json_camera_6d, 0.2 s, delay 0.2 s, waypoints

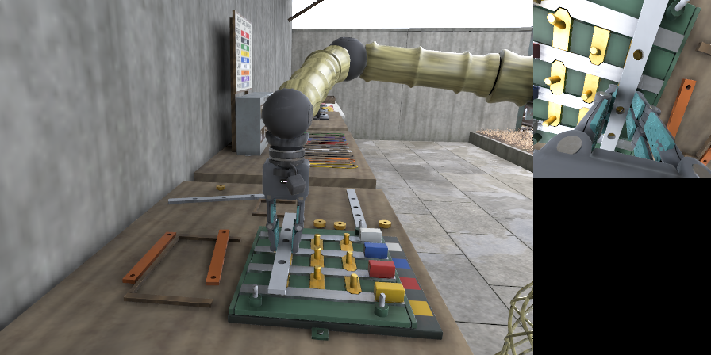R 35 113 737, 0 96 27, -99 -4 12, 26. Base. Camera 373, 1 -97 -26
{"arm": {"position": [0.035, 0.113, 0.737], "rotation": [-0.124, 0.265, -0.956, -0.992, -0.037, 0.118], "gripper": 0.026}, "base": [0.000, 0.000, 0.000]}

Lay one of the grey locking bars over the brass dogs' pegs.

{"arm": {"position": [0.036, 0.135, 0.743], "rotation": [-0.126, 0.257, -0.958, -0.992, -0.038, 0.120], "gripper": 0.000}, "base": [0.000, 0.000, 0.000]}
